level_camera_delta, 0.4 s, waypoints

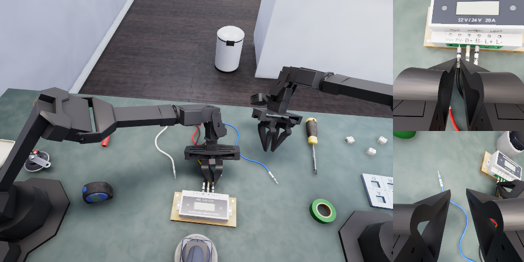R 210 531 338, -19 78 -60, -90 -38 -21, 24. L 51 597 261, 6 82 -56, -99 12 7, 4. Camera 627, 1 80 60, 100 -1 0

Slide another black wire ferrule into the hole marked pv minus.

R500500500500500500499 L500500496500500500496
